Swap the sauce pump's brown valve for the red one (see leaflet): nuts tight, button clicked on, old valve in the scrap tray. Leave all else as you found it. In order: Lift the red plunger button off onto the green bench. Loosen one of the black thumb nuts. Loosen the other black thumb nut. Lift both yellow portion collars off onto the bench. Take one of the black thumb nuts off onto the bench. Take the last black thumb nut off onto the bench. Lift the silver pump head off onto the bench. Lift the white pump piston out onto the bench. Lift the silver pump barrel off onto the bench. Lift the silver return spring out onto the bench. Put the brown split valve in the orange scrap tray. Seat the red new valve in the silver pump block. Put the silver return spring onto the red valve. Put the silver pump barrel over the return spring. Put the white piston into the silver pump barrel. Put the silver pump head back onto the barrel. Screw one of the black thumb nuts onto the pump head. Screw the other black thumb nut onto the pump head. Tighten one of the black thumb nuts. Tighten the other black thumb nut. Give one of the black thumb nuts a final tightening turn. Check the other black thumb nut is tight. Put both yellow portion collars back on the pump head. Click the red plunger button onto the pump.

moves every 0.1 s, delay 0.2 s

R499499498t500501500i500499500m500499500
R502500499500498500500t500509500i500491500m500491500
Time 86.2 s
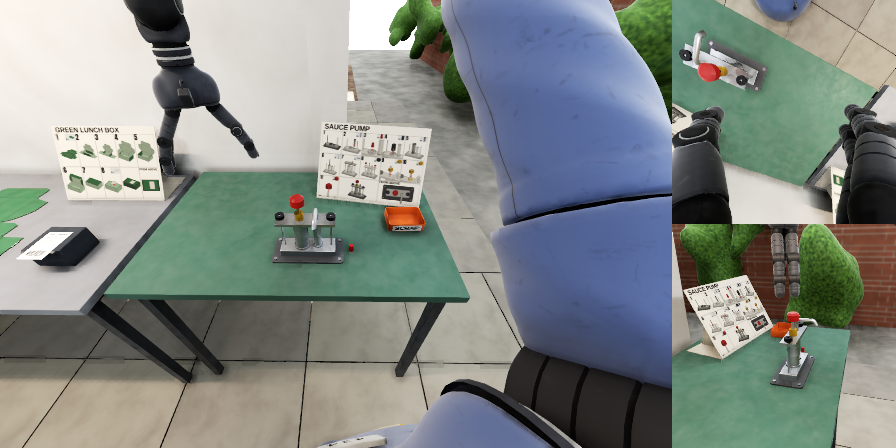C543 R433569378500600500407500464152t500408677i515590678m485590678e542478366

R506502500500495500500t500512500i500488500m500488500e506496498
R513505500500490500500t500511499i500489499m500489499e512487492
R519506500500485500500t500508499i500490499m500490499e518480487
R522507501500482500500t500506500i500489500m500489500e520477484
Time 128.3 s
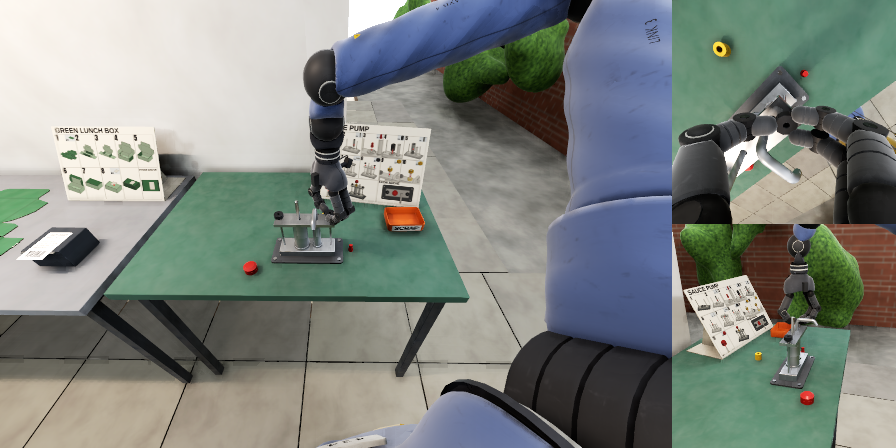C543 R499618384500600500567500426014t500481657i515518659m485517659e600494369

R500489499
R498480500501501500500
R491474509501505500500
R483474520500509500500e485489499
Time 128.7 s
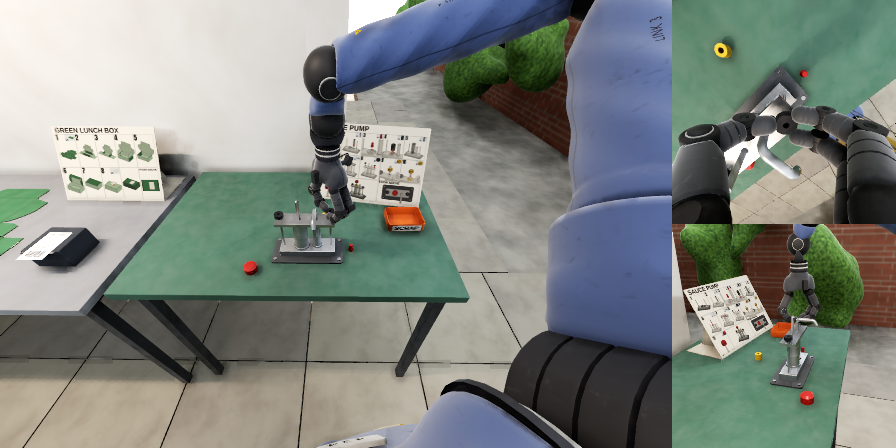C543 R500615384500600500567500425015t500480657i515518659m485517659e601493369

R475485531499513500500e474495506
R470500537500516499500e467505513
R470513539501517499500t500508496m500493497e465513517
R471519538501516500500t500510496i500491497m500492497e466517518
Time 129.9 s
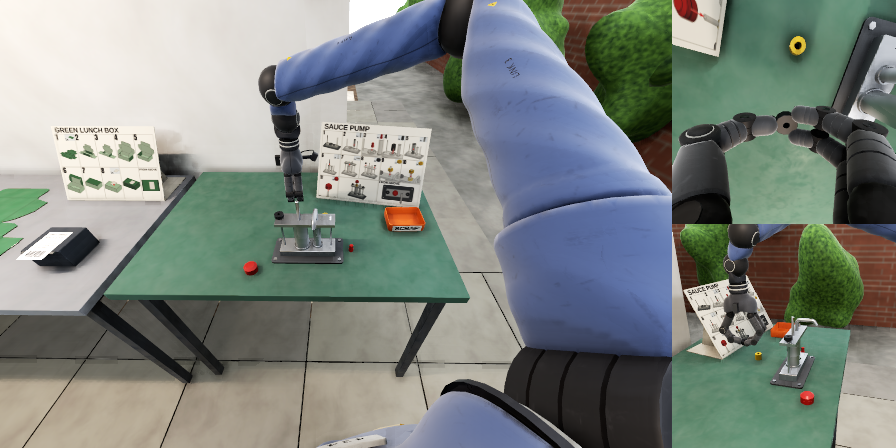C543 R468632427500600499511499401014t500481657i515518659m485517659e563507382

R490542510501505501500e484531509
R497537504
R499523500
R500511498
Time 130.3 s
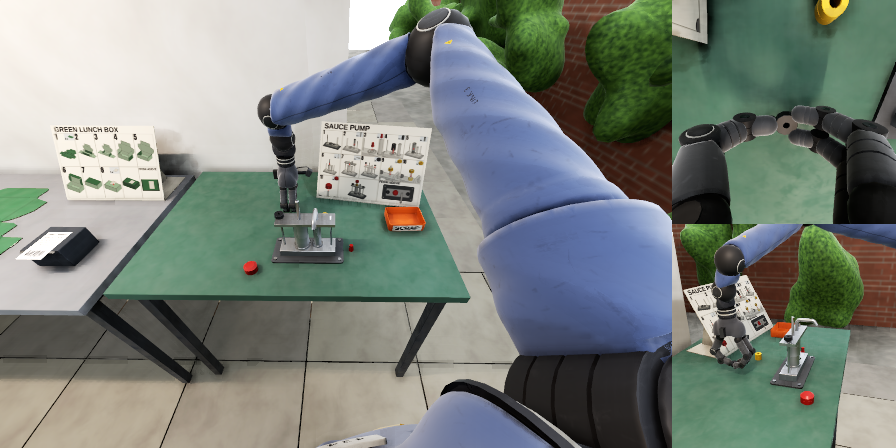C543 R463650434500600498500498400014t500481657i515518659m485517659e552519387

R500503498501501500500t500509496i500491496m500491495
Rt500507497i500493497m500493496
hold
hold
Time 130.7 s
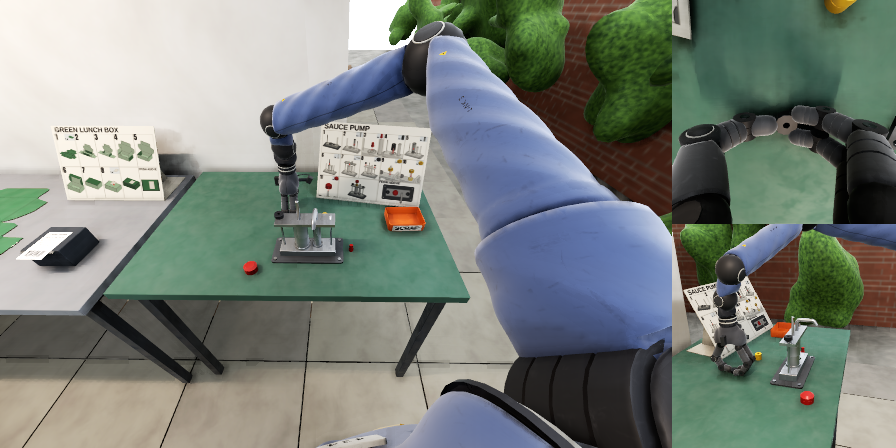C543 R462655434500600499499499400014t500481657i515518659m485517659e552524388

Rt500504498i500496498m500496498
Rt500501500i500499500m500499500
Rt500499500i500501500m500501500
Rt500498500i500503500m500503500
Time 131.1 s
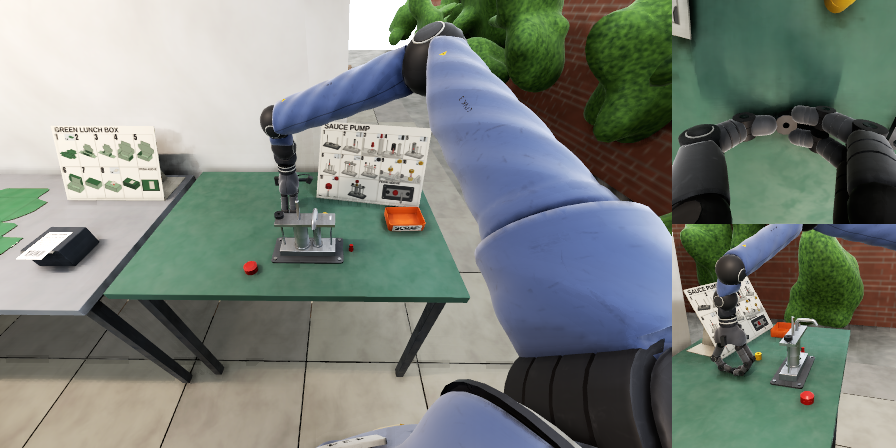C543 R462655434500600499499499400015t500480658i515518659m485517659e552524388

Rt500497499i500504500m500504500
Rt500492500i500508500m500510500
Rt500490500i500510500m500511500
Rt500494500i500507500m500508500
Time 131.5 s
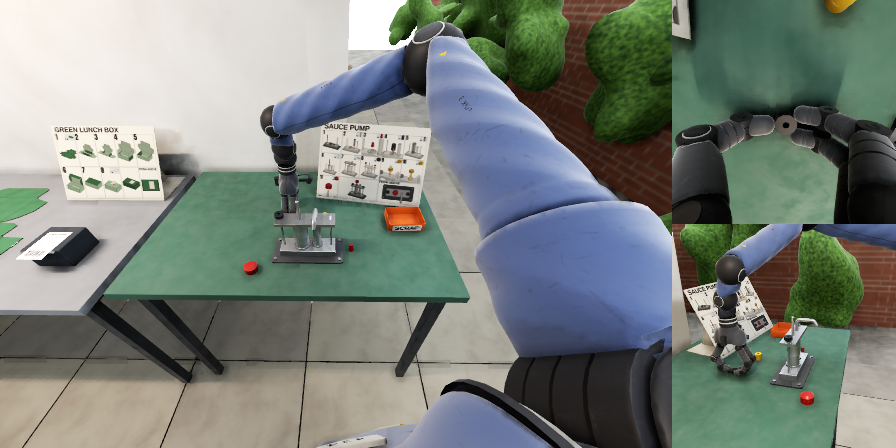C543 R462655434500600499499499400022t500477658i515521660m485520659e552524388

Rt500498501
Rm500501501
hold
hold
hold
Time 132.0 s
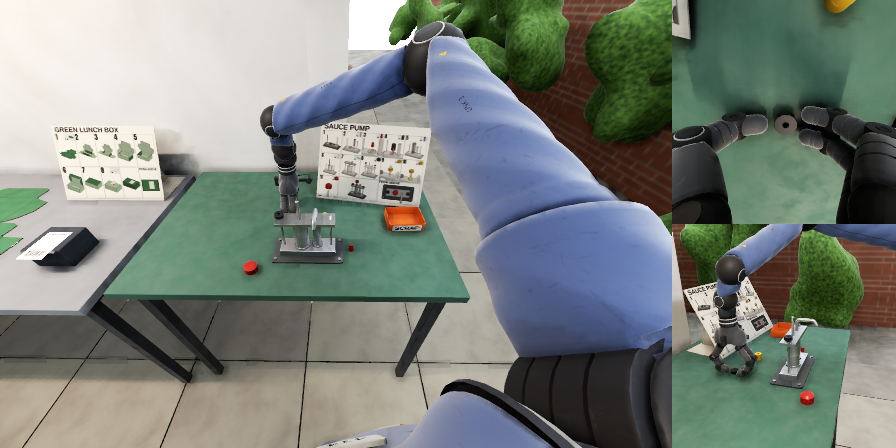C543 R462655434500600500499500400038t500469659i515529660m485530660e552524388

hold
R499489499
R499479497
R500466489500503500500
R501458480500507500500
R500456473500511500500e512477493
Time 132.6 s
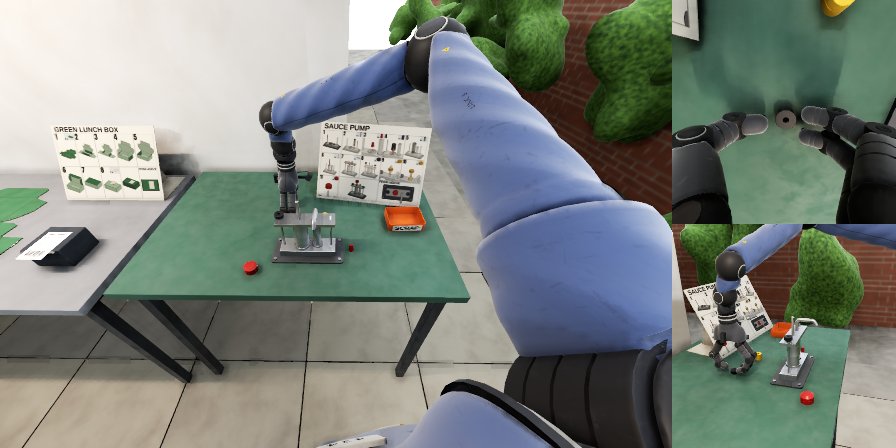C543 R462651433500600500499500400038t500469659i515529660m485530660e553521387

R500459468500513499500
R499461464500514499500
R499463462499515499500
R500465460499516499500e510483493
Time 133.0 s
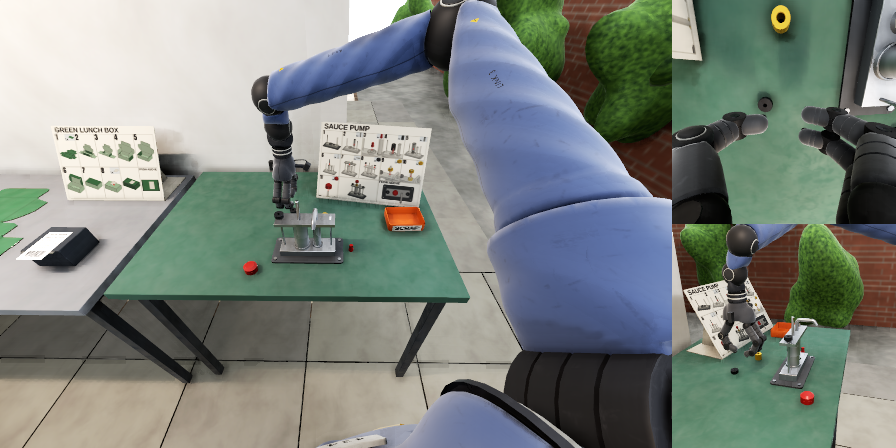C543 R463633423499600501484500401038t500469659i515529660m485530660e559511384

R499468459499516500500e506472488
R499471457499517500500e505474488
R500474455499517499500e506484492
R500484457499517499500e504489494
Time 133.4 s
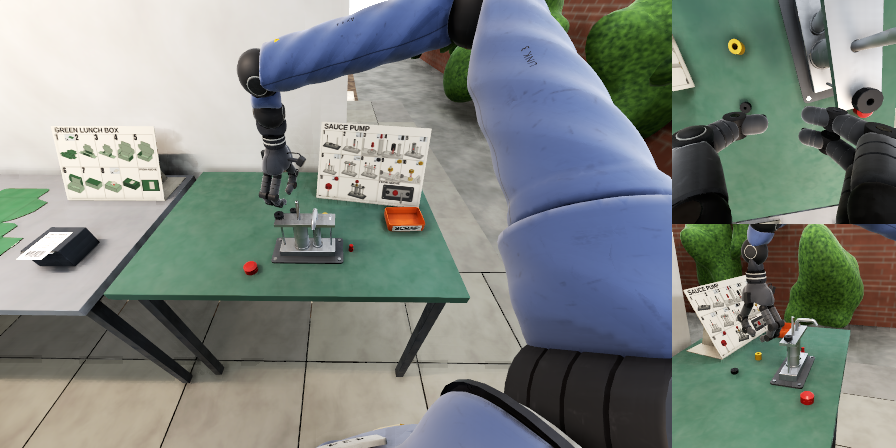C543 R463618406499600501461501408038t500469659i515530660m485530660e565501380

R500495461498516500500e500486492
R500513473498510500500e497496498
R499524486499505500500
R499520495
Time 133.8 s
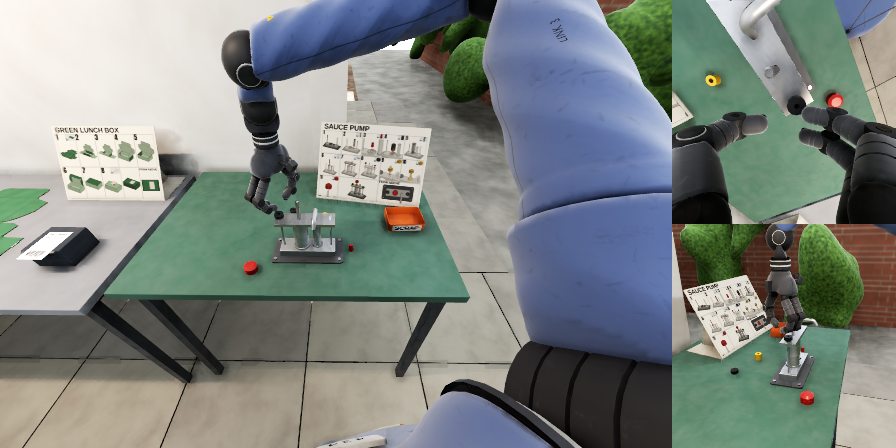C543 R463611388500600501439500421038t500469659i515530660m485530660e567492376

R499509498
hold
R500499497
R500499498
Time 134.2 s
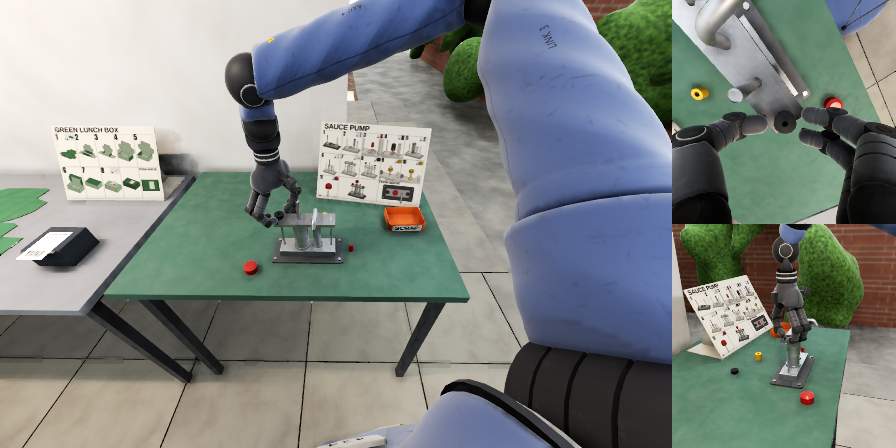C543 R463619384500600500435500424038t500469659i515530660m485530660e565496377

hold
hold
hold
Rt500509500i500492501m500491500
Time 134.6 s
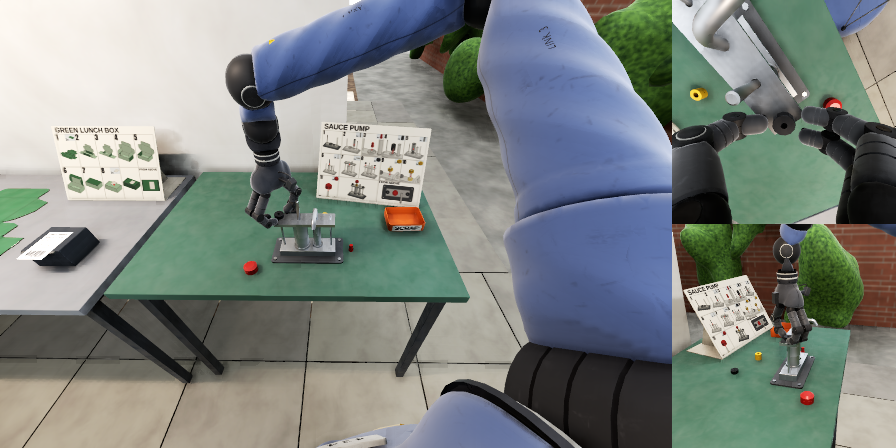C543 R463619384500600500435500424038t500469659i515530660m485530660e566496378

Rt500512500i500488501m500488500
Rt500511500i500488500m500488500
Rt500498499i500501499m500500499
Rt500500497i500501498m500501498
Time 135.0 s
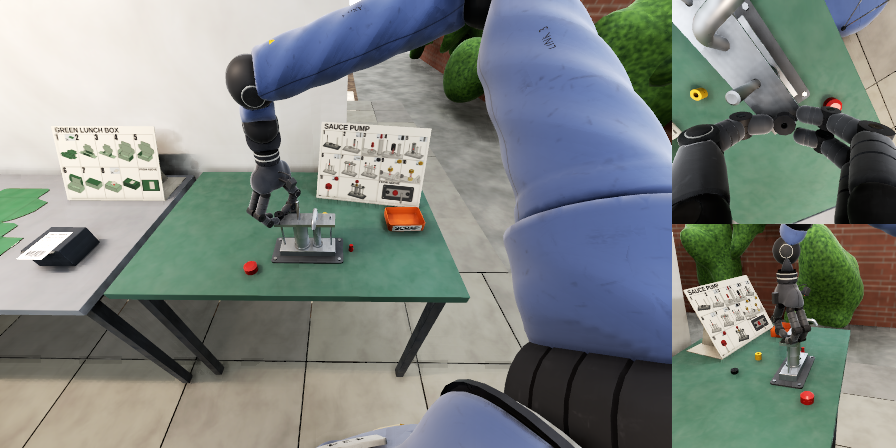C543 R463619384500600500435500424022t500477660i515521661m485521661e566496378

Rt500505494i500497496m500497496
Rt500510494i500493496m500493496
Rt500509495
Rt500512495i500492498m500492498
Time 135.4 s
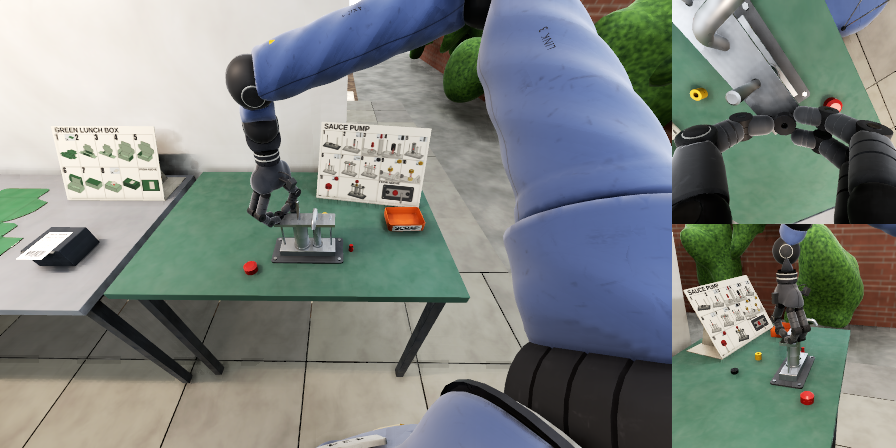C543 R463620384500600500435500424019t500477657i515519658m485519658e566496378

hold
R499498498500489499500i500491497m500491497
R499498499500469500500t500512494e495493497
R498498498501456500500t500513494i500491496m500490496
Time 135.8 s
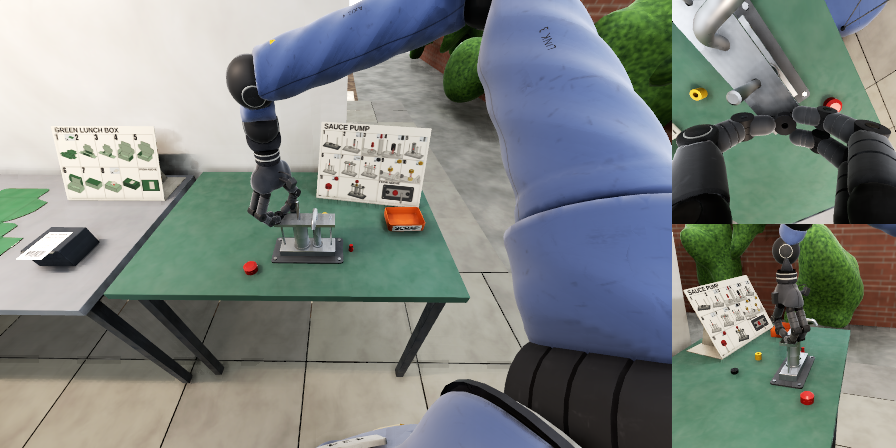C543 R463619384499600499437499422017t500479658i515518659m485518658e566496378

R498498498501452500500t500512495
R499498498500457500500e495490494
R499496498500474500500
R499494498
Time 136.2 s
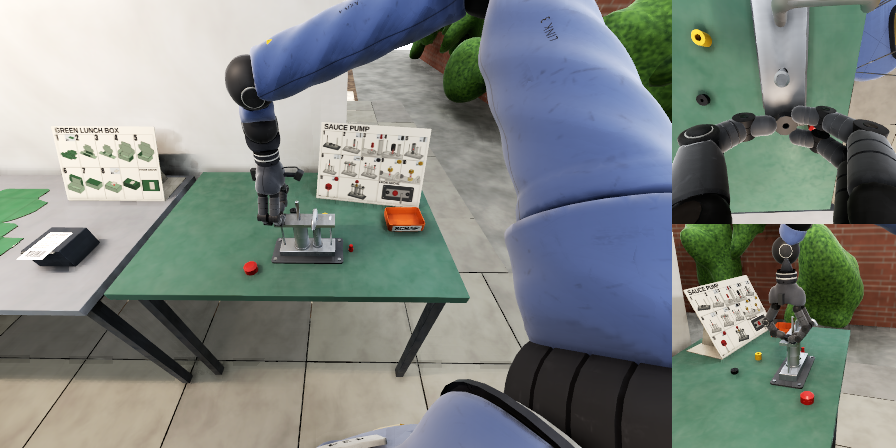C543 R463619384500600500497500400015t500480657i515518659m485518659e564492376

hold
hold
R499497499
R499490499
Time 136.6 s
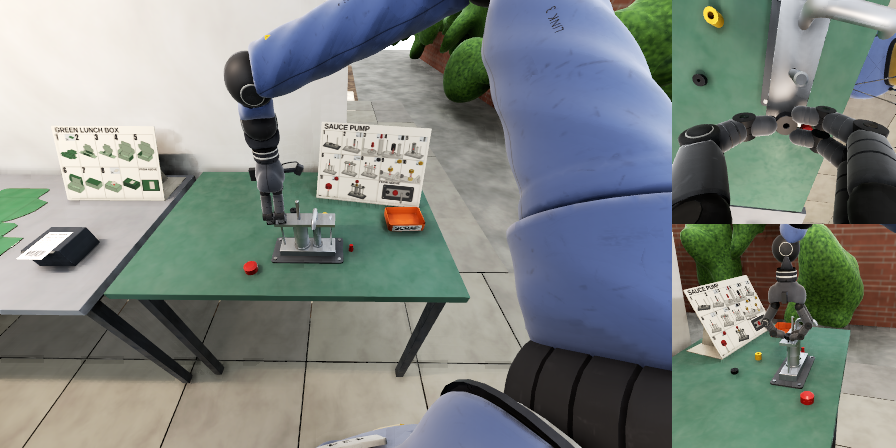C543 R463618384500600500512500401015t500480657i515518659m485518659e563489374

R498483502
R493485514500501500500
R486492527500502500500
R480504536500503500500t500510496i500490496m500489494e476509506
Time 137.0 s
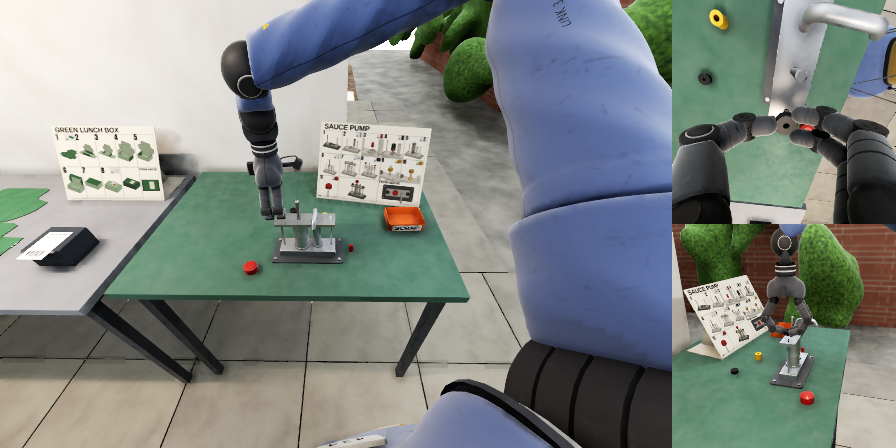C543 R462613386500600500512500401015t500481657i515518659m485518660e564487373

R478515540501503500500e470514508
R478521540501503500500e470520510
R480524540501503500500e470524511
R481526538501502500500e471526511
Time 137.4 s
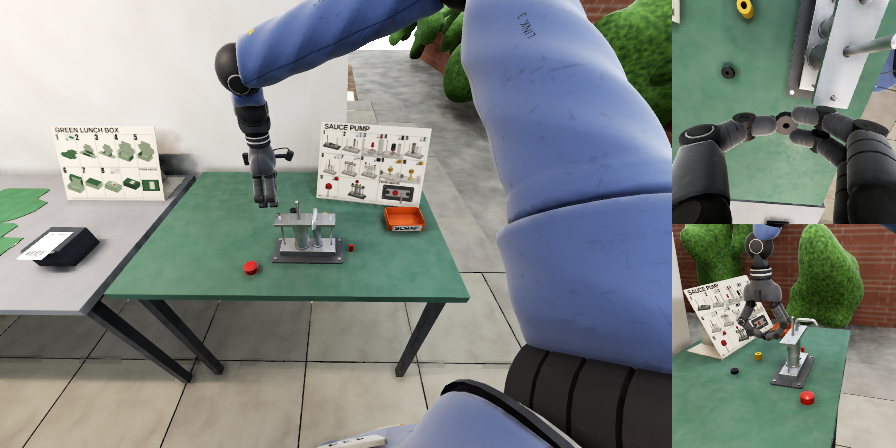C543 R453617402500600499507499400015t500480657i515518659m485518660e555490375

R481529536502502500500e471528510
R481531534502503501500e471529509
R482532533502503501500
R484535531502502500500e474540511
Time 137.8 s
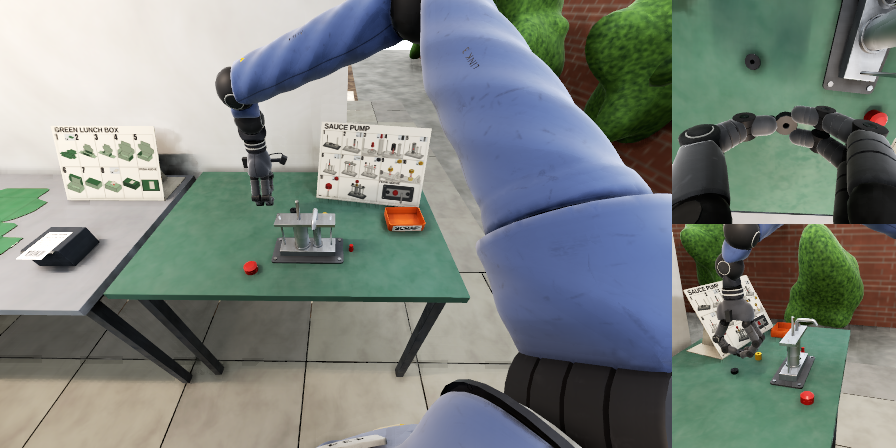C543 R445630420501600499504499400015t500480657i515518659m485518660e541501379

R486539527501502500500e478549513
R490538517
R496534507
R498522501
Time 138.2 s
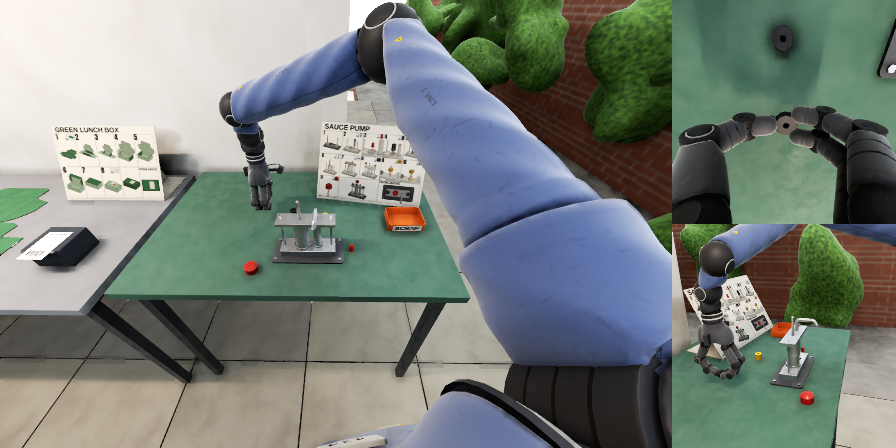C543 R438647433501600498500498400015t500480657i515517659m485518660e529517383

R499509499
R500502498
hold
hold
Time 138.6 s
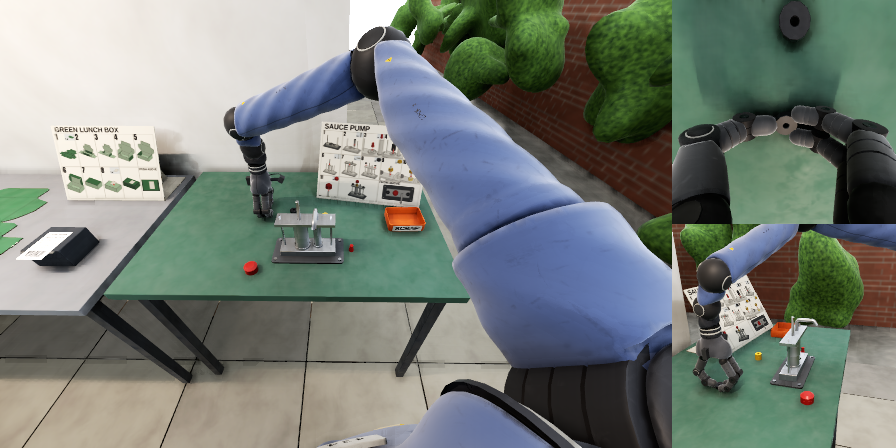C543 R438655434500600499500499400015t500480657i515517659m485518660e527525385

hold
Rt500508497i500493497m500491495
Rt500503499i500497499m500497498
Rt500499500i500501500m500501500
R499500499t500498500i500502500m500502500
Rt500497500i500503500m500503500
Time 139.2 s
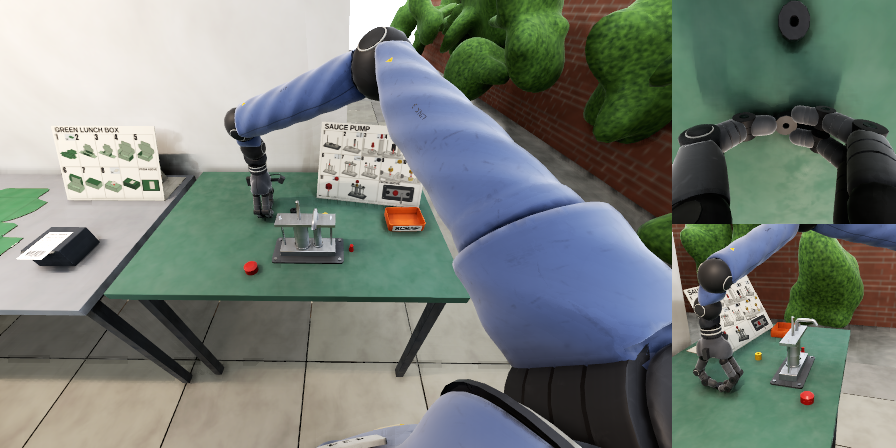C543 R438655434500600500500500400016t500480658i515518659m485518659e527525385

Rt500496500i500504500m500504500
Rt500490502i500511500m500511500
Rt500493500i500509500m500509500
hold
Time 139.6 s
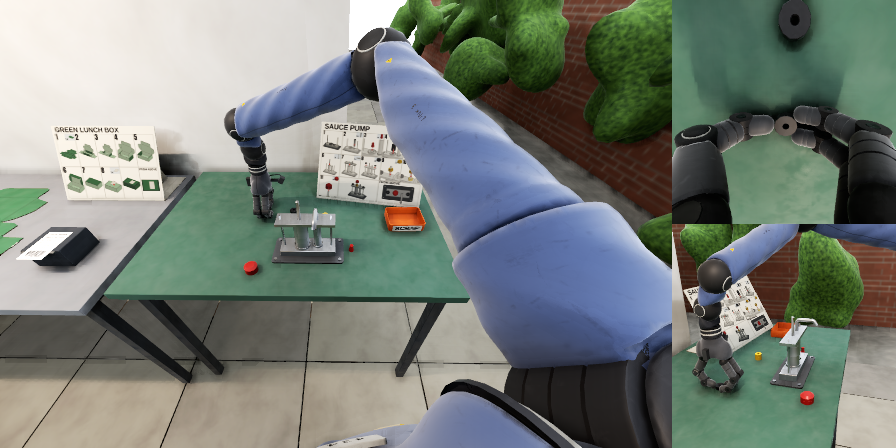C543 R438656434500600500500500400022t500476658i515521659m485521660e527525385

Ri500502501
hold
Rt500500501
hold
hold
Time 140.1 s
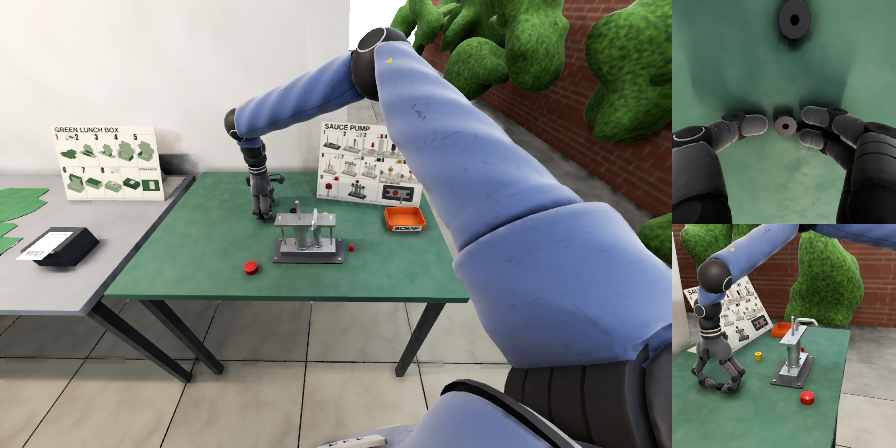C543 R438656434500600500500500400038t500469658i515530660m485530660e527525385

R500489499
R500478499
R500469498
R499466498
R499474499
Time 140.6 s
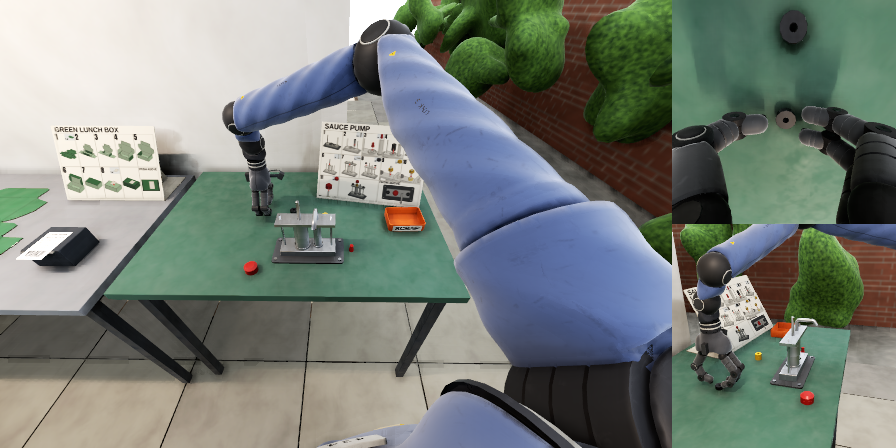C543 R438650434500600500500500400038t500469659i515530660m485530660e528523384

R499486499
hold
R500498499
hold
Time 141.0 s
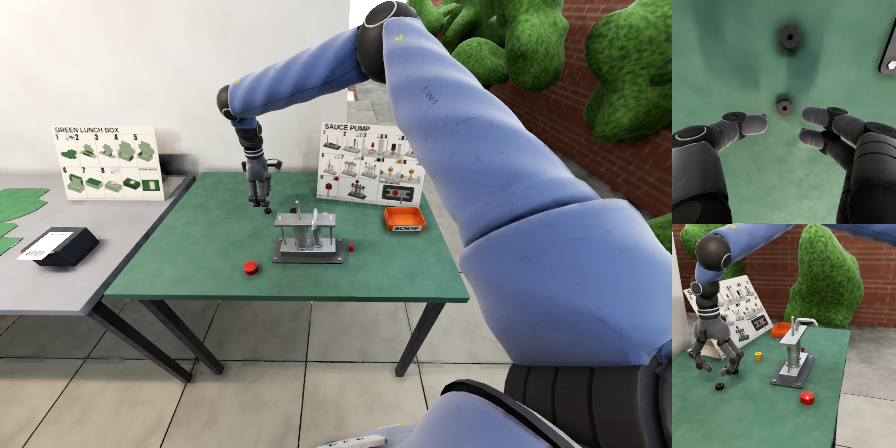C543 R437640434500600500500500400038t500469659i515530660m485530660e529517383

hold
Rm500500501
Rt500493507i500507507m500507508
Rt500474518i500526517m500525518
Rt500454519i500546518m500546518
Rt500454510i500550509m500550509
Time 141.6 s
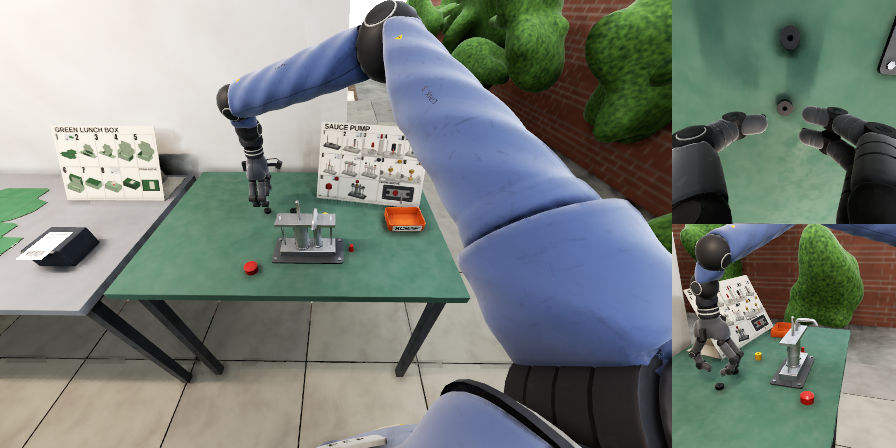C543 R438641434500600500500500400042t500468661i515532662m485532662e529517383

hold
Rt500483497i500515498m500515498
Rm500504499
hold
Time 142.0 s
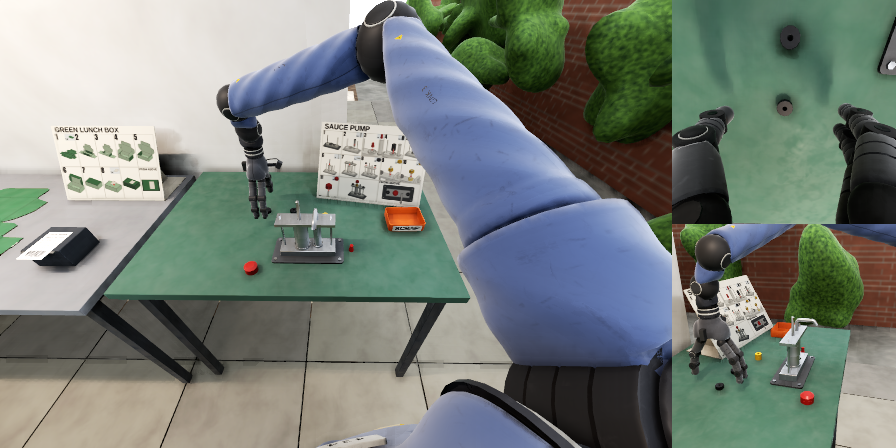C543 R438641434500600500500500400148t500417679i515587679m485587679e529517383

R500497498t500503500i500496500m500496500
R501491497t500512500i500488500m500488500
R503482494i500489500e504490497
R510472487t500509499i500489499m500490499e513481496
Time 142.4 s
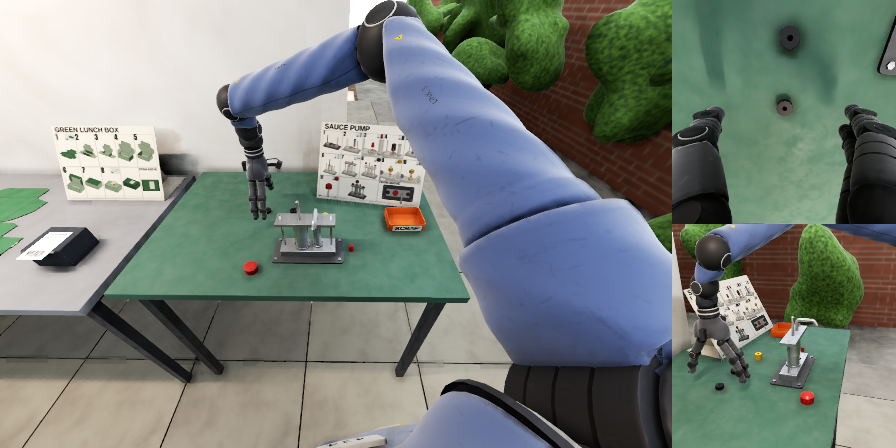C543 R438640434500600500500500400152t500410677i515589678m485589679e529517383

R516464480t500507499i500489499m500490499e523478496
R520462475t500506500i500489500m500489500e528476495
R521464473t500506500i500488500m500488500e529477494
R522466471t500507500i500487500m500488500e529479493
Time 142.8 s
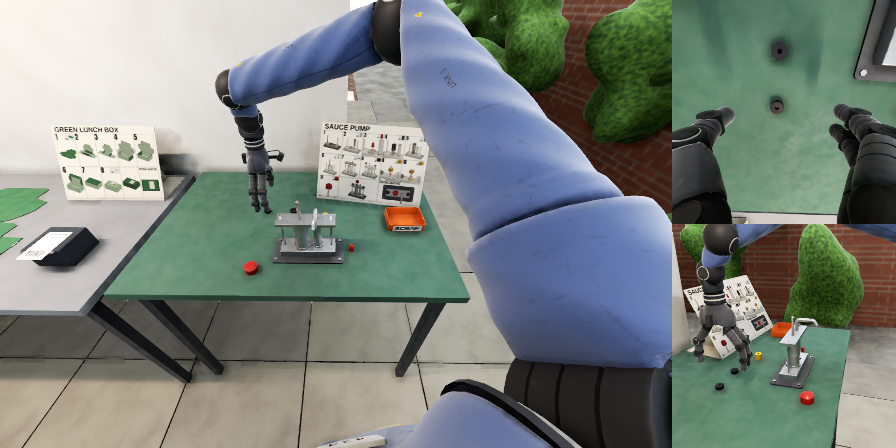C543 R442629429500600500500500400128t500423677i515573678m485574678e536508381

R523468470t500507500i500488500m500488500e530480493
R524469469t500508500i500488500m500488500e531482493
R525471468t500508500i500488500m500488500e531483492
R526473467t500509500i500489500m500488500e532485491
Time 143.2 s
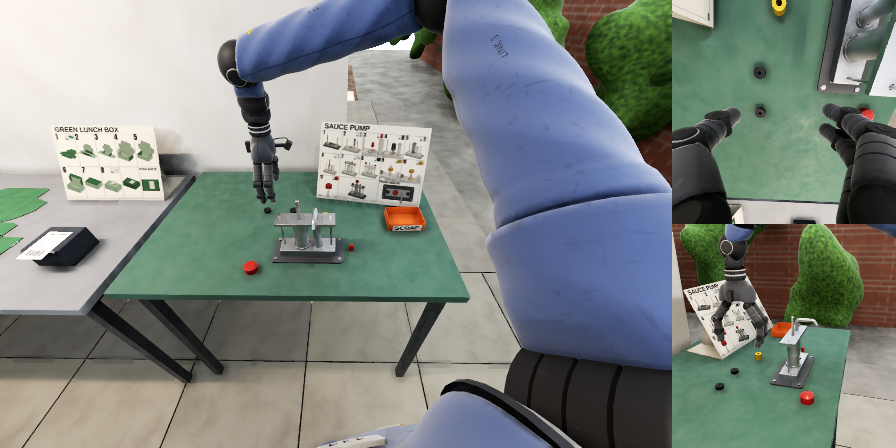C543 R452614417500600501500501400104t500432677i515558678m485559678e551496378

R527474466t500510500i500495500m500495500e532486490
R528477464t500510500i500496500m500496500e533488490
R528481464t500509500e533490491
R528488464t500499500i500499500e532495492
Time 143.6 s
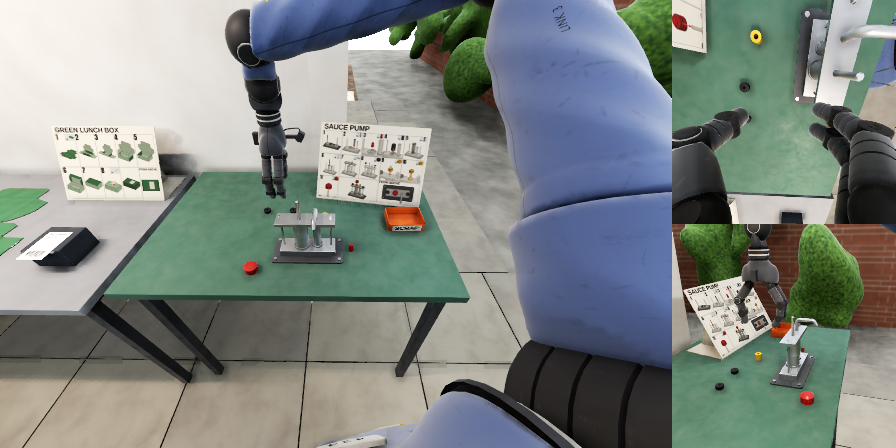C543 R464602403499600501500501400081t500442677i515546678m485546678e567488373

R527498466t500508499i500491499m500491499e529501495
R519514475t500503500i500499500m500499500e520509501
R510527485t500505500e509516508
R504533493t500502500e501519511
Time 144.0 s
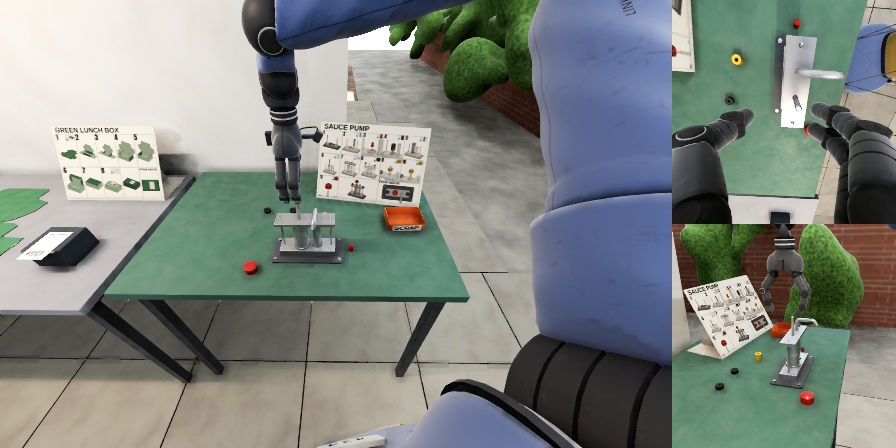C543 R477598388500600501500501400071t500449677i515543678m485543678e582485370

R501532497
R499530498i500501500
R499527498
R500518498
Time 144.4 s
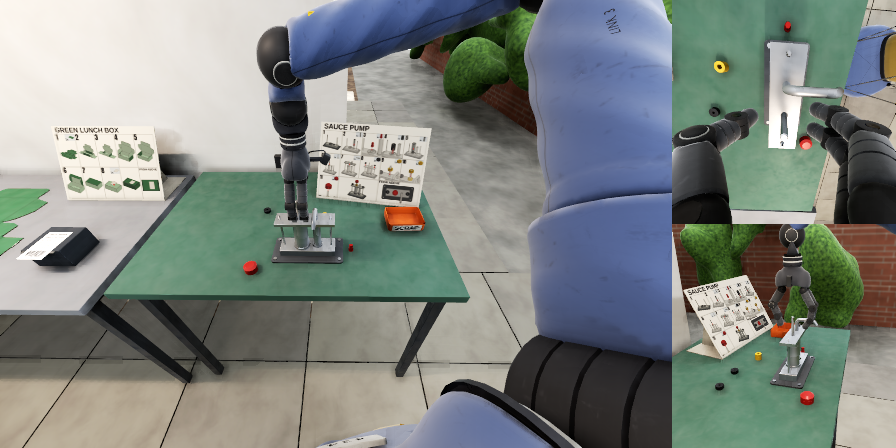C543 R480611384500600499500499400066t500454677i515543678m485543678e583492373

R500507499
R500501498
R499499498501500500500
hold
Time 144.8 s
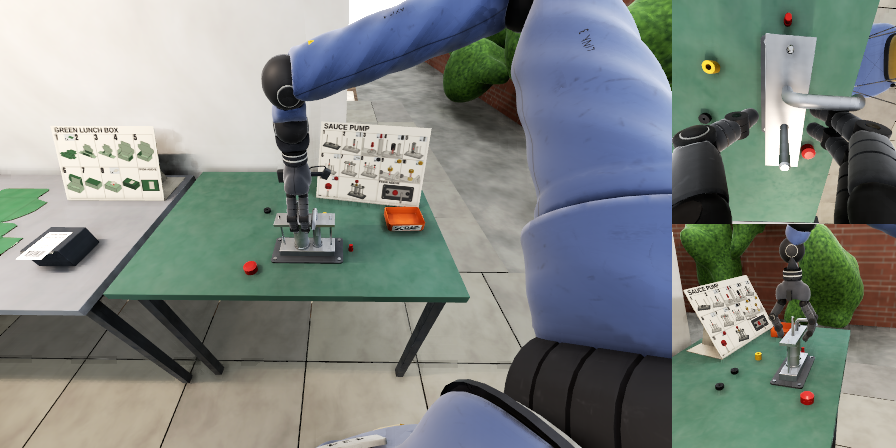C543 R480620384500600499500499400067t500454677i515543678m485543678e582497376

hold
Rt500504500i500496500m500496500
Rt500512500i500488500m500488500
Rt500508500i500494500m500493500
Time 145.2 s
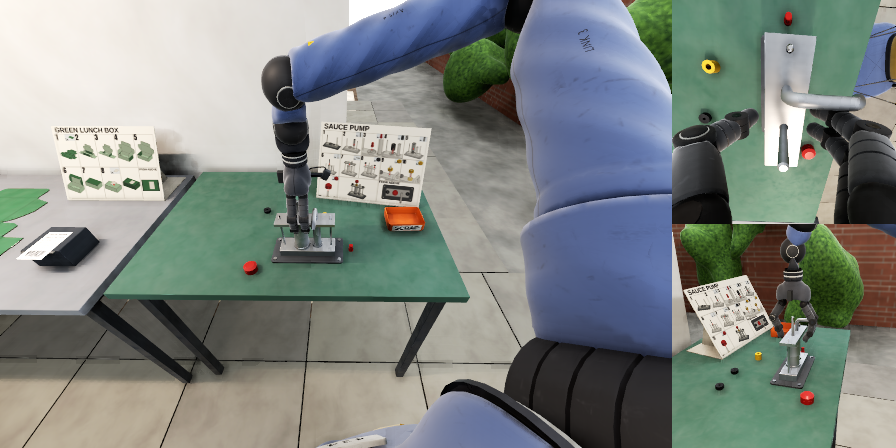C543 R480620384500600500500500400067t500454677i515543678m485543678e582497376

Rt500509498i500493499m500493499
Rt500520494i500484496m500484496
Rt500532488i500474492m500474492
R500497499t500534486i500472491m500472491
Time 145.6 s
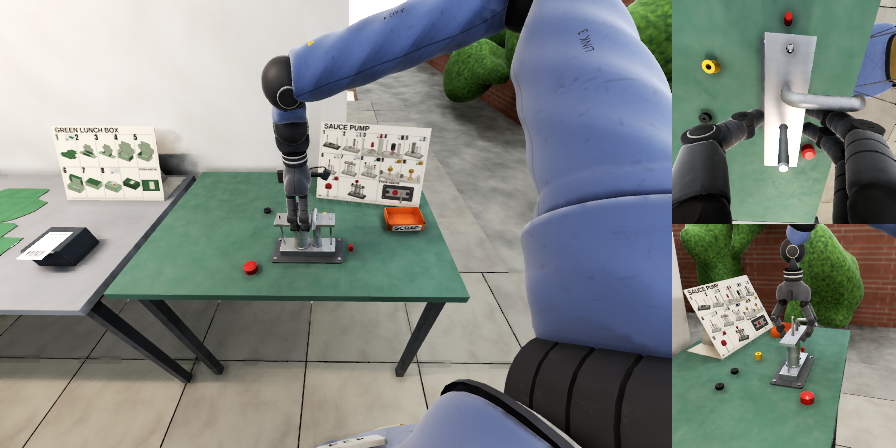C543 R480620384500600500500500400049t500464676i515535678m485535678e582497376

R500490499t500534487i500471491m500472491
R499482498t500532488i500473492m500473492e503491495
R499474498t500531489m500474492e503486493
R499469498t500530490i500474493e504486492
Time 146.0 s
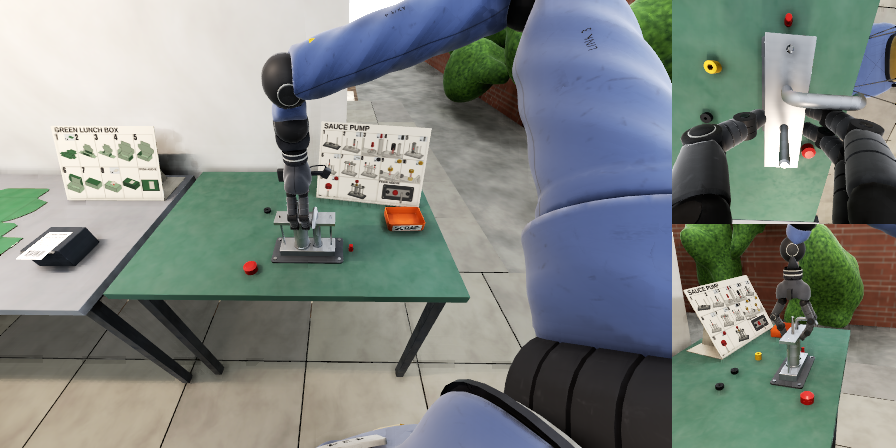C543 R480618384500600500500500400045t500466675i515534678m485534678e582496376

R499469499t500529490i500475493m500475493e504487492
R499470499t500528490i500476493m500476493e504488492
R499469500t500527491m500477494e503487492
R497470503i500477493e500487492
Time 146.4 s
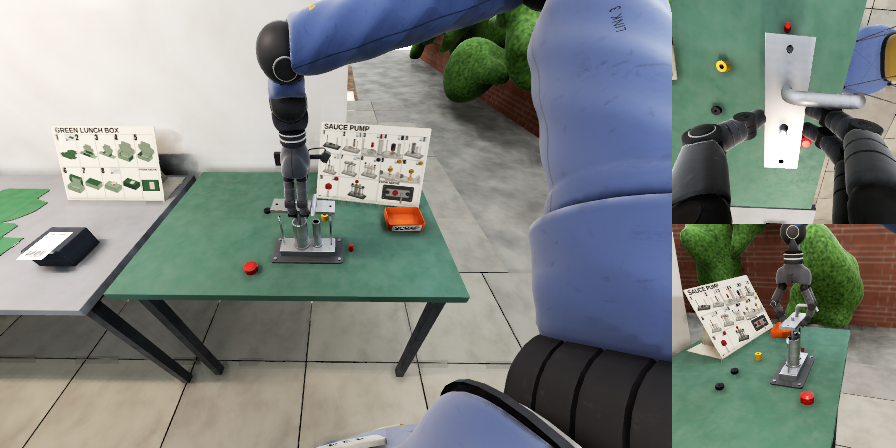C543 R480606384500600500500500400046t500466676i515534678m485534678e584490372

R490476513t500526492m500478494e490491496
R482488523e477491499
R477503532499501499500t500525492i500478494m500479494e468496504
R474514537i500479494e464507510
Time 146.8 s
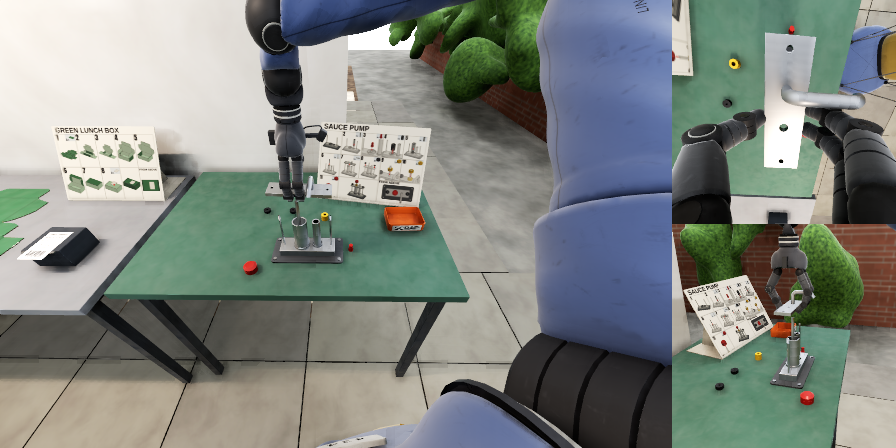C543 R477595389500600500500500400046t500466676i515534678m485534678e582484369

R475522537501500499500e465516514
R477525535e466519515
R478527533501500500500e466521514
R478529532501500500500e466523513
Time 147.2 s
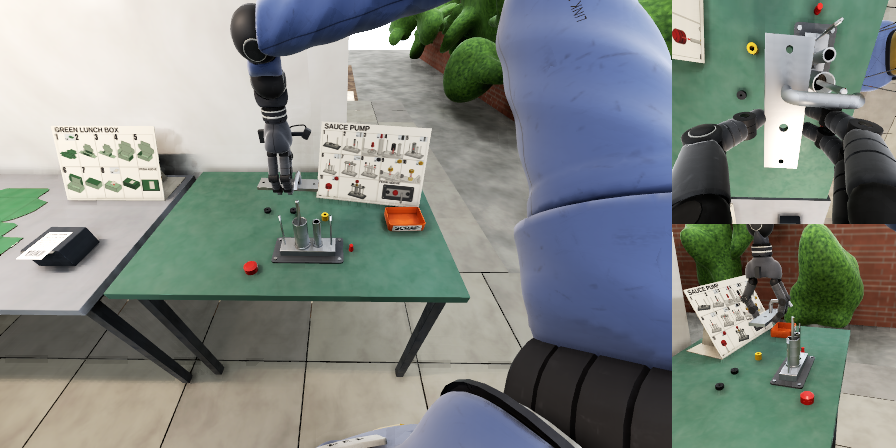C543 R466603405502600499500499400046t500466676i515534678m485534678e568486372

R479532531501500499500e465526513
R479534530e466528513
R480536528e467530512
R482537526501500500500t500524492m500480494e469531511
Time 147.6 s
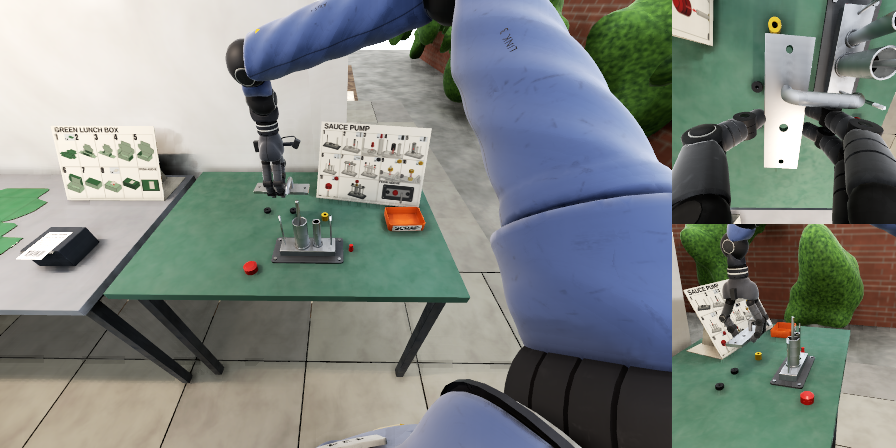C543 R457618420503600498499498400046t500466676i515534678m485534678e552495377

R484539523e471533510
R486541520e474534509
R492539512e482533509
R497533504e492530509
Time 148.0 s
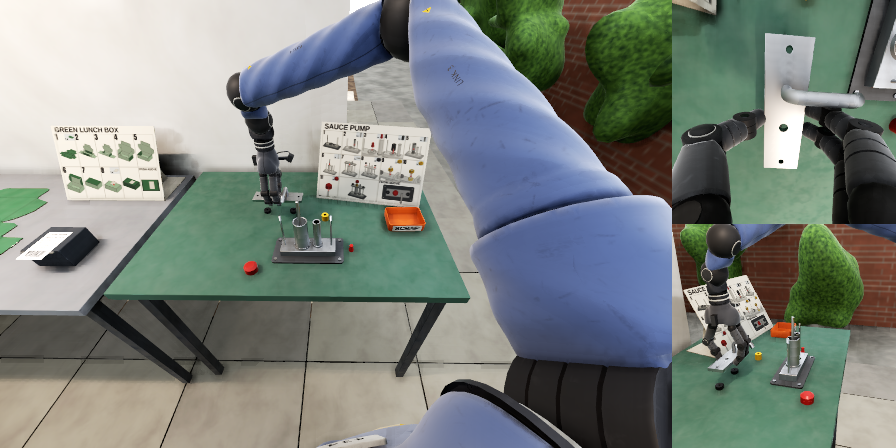C543 R449636431503600497500497400046t500465676i515534678m485534678e538508381

R500521499e498522507
R500509498e498513504
Re497508502
hold
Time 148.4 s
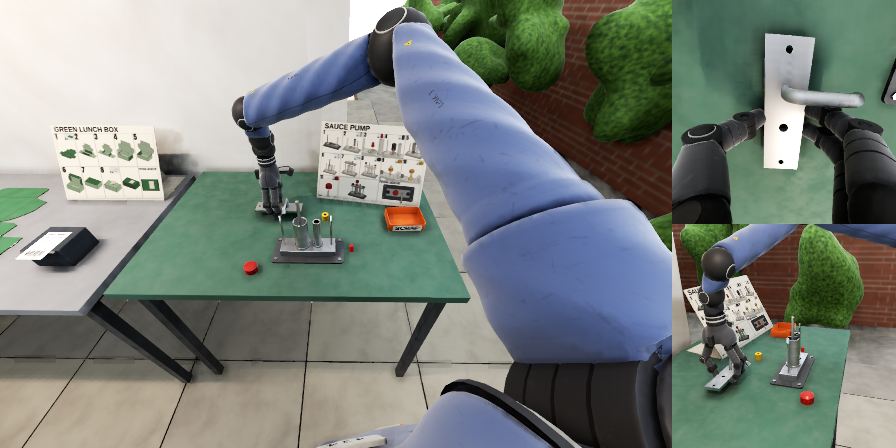C543 R448649433503600498500498400046t500466676i515534678m485534678e534519384

R500498499
hold
hold
hold
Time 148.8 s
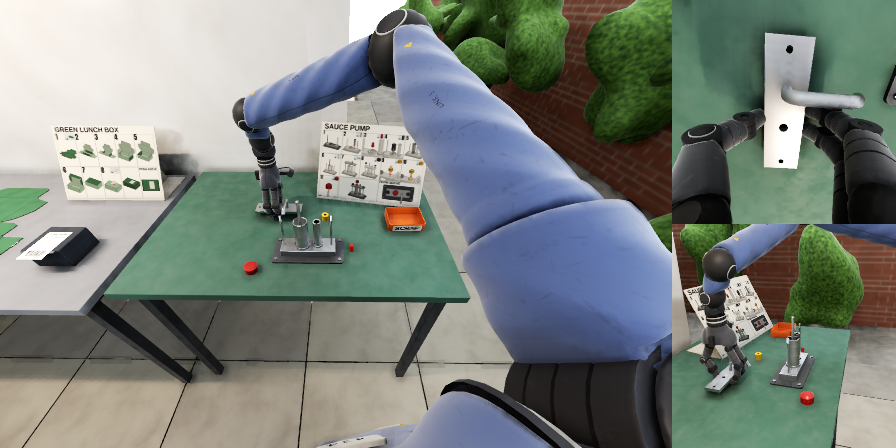C543 R448649434503600499500499400046t500466676i515534678m485534678e534519385

R499499499t500512497i500489498m500490498
Rt500501500i500499500m500499500
Rt500498500i500501500m500501500
Rt500498500i500503500m500503500
Rt500497500i500503500m500503500
Rt500492500i500508500m500508500
hold
